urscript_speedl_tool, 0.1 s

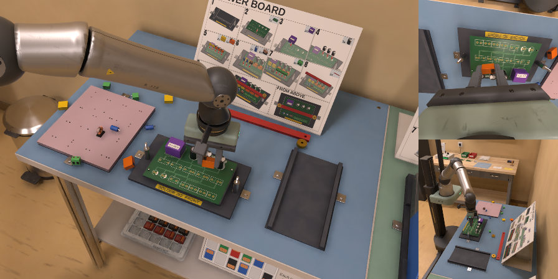R 38 680 521, -1 100 1, -98 -1 20, 28. Base. Camera 760, 4 76 65, 100 -6 0

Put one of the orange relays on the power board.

speedl(in_tool([0.011, -0.063, 0.090, 0.02, -0.01, 0.52]), a=5)
rq_move(255)
set_base([0.000, 0.000, 0.00])
